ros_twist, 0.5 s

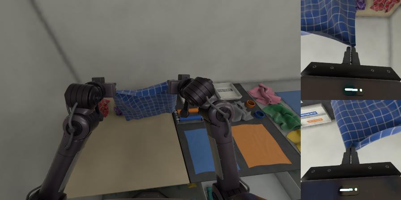R 555 -113 1194, 81 12 -58, -9 99 8, 2. L 540 177 1195, 82 1 -58, -1 100 0, 2. Base. Head 0 49. Camera 141 -7 1564, 65 0 -76, 0 -100 0

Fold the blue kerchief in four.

right_twist: {linear: {x: -0.005, y: 0.009, z: 0.002}, angular: {x: -0.01, y: -0.01, z: 0.00}}
right_gripper: {position: 0.003}
left_twist: {linear: {x: -0.005, y: 0.010, z: 0.000}, angular: {x: -0.01, y: -0.01, z: 0.00}}
left_gripper: {position: 0.003}
cmd_vel: {linear: {x: -0.107, y: 0.124}, angular: {z: -0.167}}
head: {pan: 0.00, tilt: 0.00}
